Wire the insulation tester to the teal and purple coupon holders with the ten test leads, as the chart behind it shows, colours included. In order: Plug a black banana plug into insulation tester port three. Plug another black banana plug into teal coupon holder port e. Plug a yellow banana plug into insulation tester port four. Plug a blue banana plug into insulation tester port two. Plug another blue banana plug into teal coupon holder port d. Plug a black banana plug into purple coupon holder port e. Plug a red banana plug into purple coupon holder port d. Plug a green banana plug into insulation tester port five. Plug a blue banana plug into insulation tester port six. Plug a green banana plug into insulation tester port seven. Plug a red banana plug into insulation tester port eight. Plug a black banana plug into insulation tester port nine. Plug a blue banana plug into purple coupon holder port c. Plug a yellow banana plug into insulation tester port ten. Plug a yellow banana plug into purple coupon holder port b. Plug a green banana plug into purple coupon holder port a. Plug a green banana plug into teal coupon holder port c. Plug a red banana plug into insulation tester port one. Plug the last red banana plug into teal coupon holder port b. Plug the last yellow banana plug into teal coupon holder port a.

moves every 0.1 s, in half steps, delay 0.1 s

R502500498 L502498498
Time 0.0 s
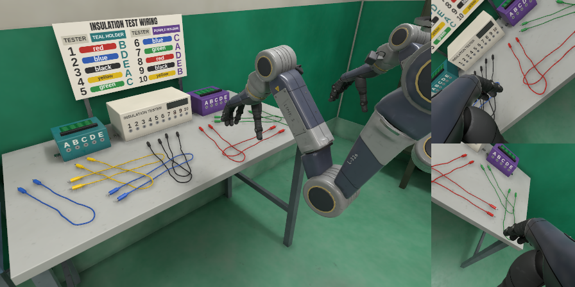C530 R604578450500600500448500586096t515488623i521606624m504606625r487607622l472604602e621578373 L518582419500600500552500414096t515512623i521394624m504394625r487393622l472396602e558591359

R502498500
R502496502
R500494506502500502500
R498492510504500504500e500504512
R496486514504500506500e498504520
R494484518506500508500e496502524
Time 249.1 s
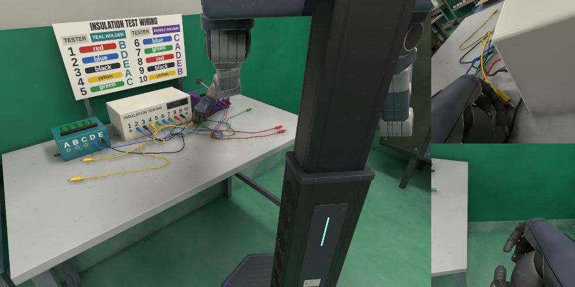C530 R638592518460591495487500599012t517528606i517566608m506543574r490540566l479539559e640591437 L472631534475597504551509586000t517454605i519445607m506455564r490457557l478459552e507569480

L506474494500518500500r500500499
L508482496i504520486
L502494496500504500500t504482485i504519486
Lt504486488i504515489m500499497r500499498l500499498
Lt503490491i503511492
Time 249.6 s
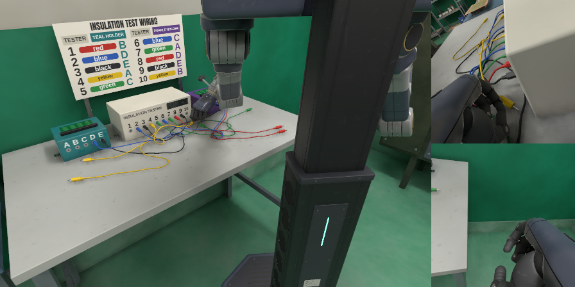C530 R638592518460591495487500599012t517528606i517566608m506543574r490540566l479539559e640591438 L473627533476597507560509579000t517454605i519445607m506455563r490457556l478458551e509576474

L500498498t502495495i502506496r500499498
L500498498t501500498i501501499m500499498r500499498l500499498
Lt501503500i501498500m500501500r500499499l501500500
Lm500502503r500501502l501502502
Li500499500m500502506r500502504l501503504
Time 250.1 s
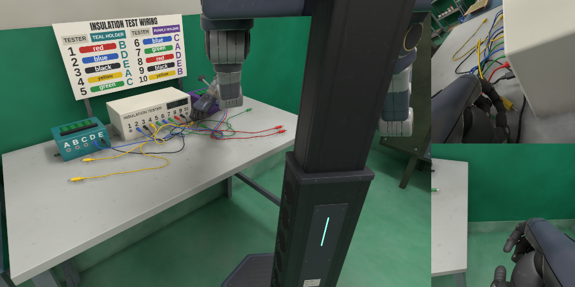C530 R638592518460591495487500599012t517528606i517566608m506543574r490540566l479539559e640591438 L473627533476597507560509579000t517456604i520444607m506453560r490456554l477456548e509576474

Lt501496498i501504498m500501506r500502505l501502505
Lt502487492i502512493
L498498494502504502500t502490494i502510494m500500503
L496496488506512504500t501502500i501500499r500500502l501501502
L494496482510520506500t500515502i499490501m500501507l501502503
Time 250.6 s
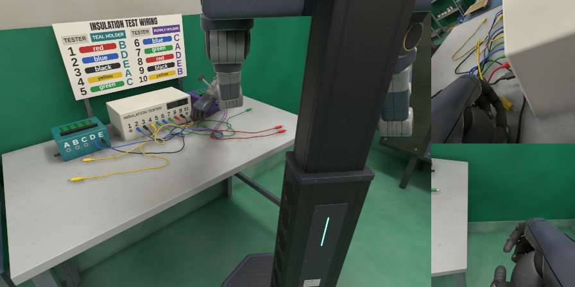C530 R638592518460591495487500599012t517528606i517566608m506543574r490540566l479539559e640591438 L472627533475597508561509579000t518455604i520445606m506456567r490458559l478459554e509577473

L494496480512524508500t498518501i494485502m500501507r500502507l500501502
L492496478512524508500t499516502l500500502
L492496478512524506500i498495501l500500502
L490498478512524506500t500502501
L490500480512524506500l500500502
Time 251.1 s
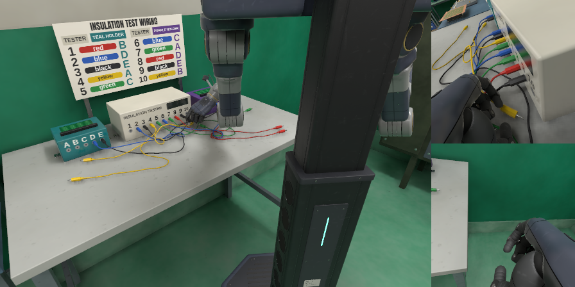C530 R638592518460591495487500599012t517528606i517566608m506543574r490540566l479539559e640591438 L471626528473593524576505565014t517474606i518432608m506457574r490460566l479461557e508589456

L490502480510522506500i500501500
L492502480510520504500
L494500486508514502500i499501500
L496500492t500499500
L498500496500502500500
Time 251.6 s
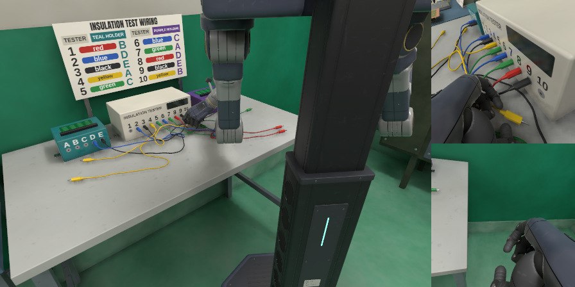C530 R638592518460591495487500599012t517528606i517566608m506543574r490540566l479539559e640591438 L469626525475589538587503549013t517474606i518434607m506457574r490460566l478461559e506595442

L498500498
hold
L496502500500502500500
L492508504498510500500
L490516508498516502500i499499501
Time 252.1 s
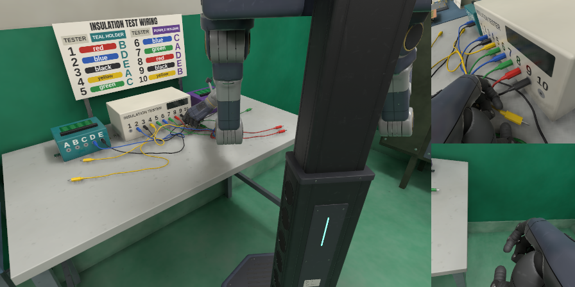C530 R638592518460591495487500599012t517528606i517566608m506543574r490540566l479539559e640591438 L469626525476589538588504547012t517473606i517435607m506457574r490460566l478461559e506595441

L488518512498516502500
L490520510498514500500
L494522506i499498500
L496520502500504498500
hold
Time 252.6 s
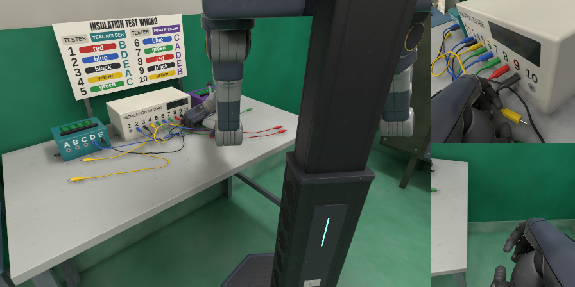C530 R638592518460591495487500599012t517528606i517566608m506543574r490540566l479539559e640590438 L467630527479590539593506537012t517472606i518435607m506457574r490460566l478461559e505596439

Li499498502
L494514500
Li499499503
hold
hold
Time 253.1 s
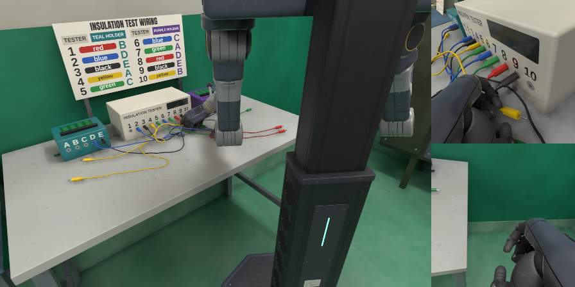C530 R638592518460591495487500599012t517528606i517566608m506543574r490540566l479539559e640590438 L467631527478589539593507536012t517472606i517434607m506457574r490460566l478461559e505596439

Li499498503
L498510498498500496500
L502504496498498498500
L504498494500492500500
L506492492500488498500
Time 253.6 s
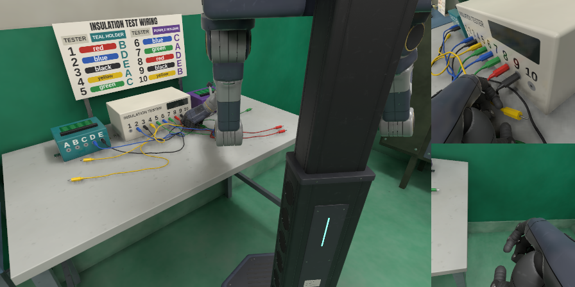C530 R638592518460591495487500599012t517528606i517566608m506543574r490540566l479539559e640591438 L467630527478590538593508537012t517472606i517434609m506457574r490460566l478461559e506596439

L508486492500486498500
L508482492500484498500
L506486494500488498500i499500499
Li500500498
Li500501498
